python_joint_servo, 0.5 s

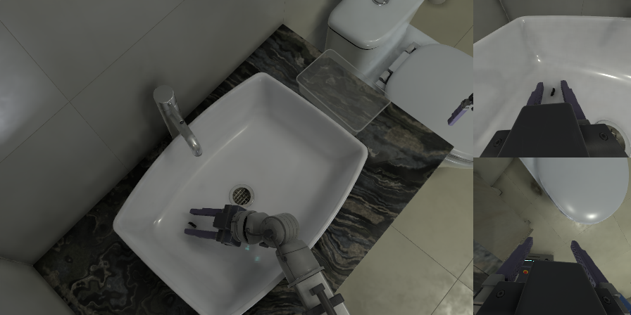R joints 0 148 194 0 -90 0, 793 -170 742, 0 0 -100, 0 -100 0, 80. L joints 25 38 33 -48 -57 64, 532 556 845, 23 79 -57, 96 -28 0, 36. Torso joints 491. Camera 310 420 1862, 35 3 -94, -4 -100 -4
right.servo_j([0.000, 0.148, 0.194, 0.000, -1.572, 0.000])
right.gripper.move(0.080)
left.servo_j([0.432, 0.038, 0.033, -0.833, -1.003, 1.117])
left.gripper.move(0.036)
torso.move(0.491)

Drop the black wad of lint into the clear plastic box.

left.servo_j([0.470, 0.044, 0.040, -0.666, -1.046, 1.009])
